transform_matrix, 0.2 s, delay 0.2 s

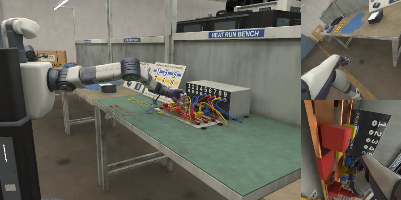R 215 -874 891, -67 -58 -47, 64 -77 4, 0, tips 17 37 105, 18 58 108, 7 45 63, -10 43 56, -22 42 51. L 581 131 1003, 0 0 -100, -100 0 0, 96, tips 15 12 123, 21 -106 124, 4 -106 125, -13 -107 122, -28 -104 102. Base. Camera -1149 -610 1252, 97 -3 -23, -3 -100 0
right matrix: 0.385 0.640 -0.665 0.215 0.269 -0.767 -0.582 -0.874 -0.883 0.045 -0.467 0.891; gripper: 0.000; thumb: 0.017 0.037 0.105; index: 0.018 0.058 0.108; middle: 0.007 0.045 0.063; ring: -0.010 0.043 0.056; little: -0.022 0.042 0.051
left matrix: 0.001 -1.000 0.001 0.581 -1.000 -0.001 -0.003 0.131 0.003 -0.001 -1.000 1.003; gripper: 0.096; thumb: 0.015 0.012 0.123; index: 0.021 -0.106 0.124; middle: 0.004 -0.106 0.125; ring: -0.013 -0.107 0.122; little: -0.028 -0.104 0.102
base: 0.000 0.000 0.000

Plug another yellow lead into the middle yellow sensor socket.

right matrix: 0.380 0.644 -0.664 0.217 0.280 -0.764 -0.581 -0.875 -0.882 0.035 -0.471 0.893; thumb: 0.017 0.040 0.104; index: 0.019 0.054 0.106
left matrix: 0.001 -1.000 0.000 0.582 -1.000 -0.001 0.000 0.128 0.000 0.000 -1.000 1.003
